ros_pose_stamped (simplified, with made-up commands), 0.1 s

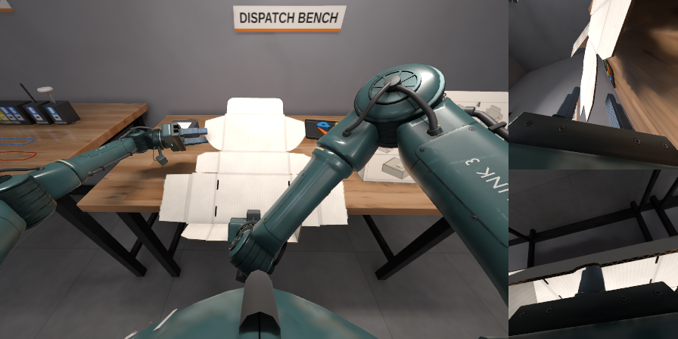R 397 8 774, 76 0 -65, 1 100 0, 0. L 633 184 911, 26 -97 -3, 50 16 -85, 48. Base. Head 1 40. Camera 114 2 1199, 76 2 -64, 2 -100 0
right_pose: {position: {x: 0.3967, y: 0.0082, z: 0.7740}, orientation: {x: 0.003, y: 0.909, z: 0.000, w: 0.416}}
right_gripper: {position: 0.0000}
left_pose: {position: {x: 0.6335, y: 0.1845, z: 0.9107}, orientation: {x: 0.107, y: 0.711, z: -0.638, w: 0.276}}
left_gripper: {position: 0.0476}
base: {forward: 0.0000, left: 0.0000, turn_left: 0.000}
head: {pan: 0.022, tilt: 0.700}

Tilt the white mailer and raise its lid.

right_pose: {position: {x: 0.3967, y: 0.0082, z: 0.7729}, orientation: {x: 0.003, y: 0.909, z: -0.001, w: 0.416}}
left_pose: {position: {x: 0.6338, y: 0.1536, z: 0.9095}, orientation: {x: 0.121, y: 0.703, z: -0.652, w: 0.257}}
left_gripper: {position: 0.0365}
base: {forward: -0.0001, left: 0.0000, turn_left: 0.000}
head: {pan: 0.020, tilt: 0.699}
